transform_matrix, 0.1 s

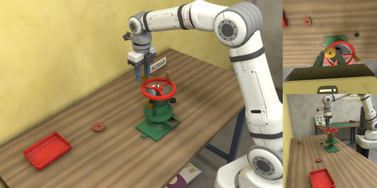R 221 -517 1088, 0 1 -100, -95 -32 0, 39. Base. Camera 644 321 1709, -35 -72 -60, -88 46 -3
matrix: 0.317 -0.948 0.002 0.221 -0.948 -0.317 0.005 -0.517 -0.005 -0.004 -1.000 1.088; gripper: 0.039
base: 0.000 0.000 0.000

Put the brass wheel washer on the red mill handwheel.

matrix: 0.317 -0.948 -0.002 0.182 -0.948 -0.317 0.008 -0.495 -0.009 -0.001 -1.000 1.092; gripper: 0.000
